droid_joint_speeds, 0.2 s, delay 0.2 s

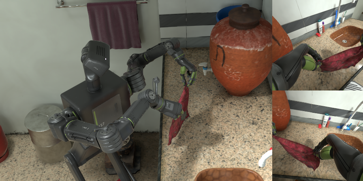R joints 105 -8 -87 104 -113 60 -78, 282 272 1119, -25 39 -88, 85 52 -1, 0, tips 15 39 125, 23 46 124, 7 52 126, -10 43 56, -22 42 51. L joints 116 146 -74 131 106 -85 27, 168 467 1121, 23 -41 -88, -86 -51 1, 0, tips 15 -38 124, 24 -52 126, 7 -53 125, -10 -41 65, -21 -39 59. Torso joints 457. Camera 1301 -689 2413, -63 46 -63, 65 76 -10

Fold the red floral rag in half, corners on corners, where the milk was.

[0.00, 0.02, 0.00, 0.01, 0.00, 0.00, -0.01, 1.00, 0.000, 0.000, 0.000, 0.000, 0.000, 0.000, 0.000, 0.000, 0.000, 0.000, 0.000, 0.000, 0.000, 0.000, 0.000, 0.00, -0.01, -0.02, 0.00, -0.02, 0.02, 0.01, 1.00, 0.000, 0.000, 0.000, 0.000, 0.000, 0.000, 0.000, 0.000, 0.000, 0.000, 0.000, 0.000, 0.000, 0.000, 0.000, 0.000]
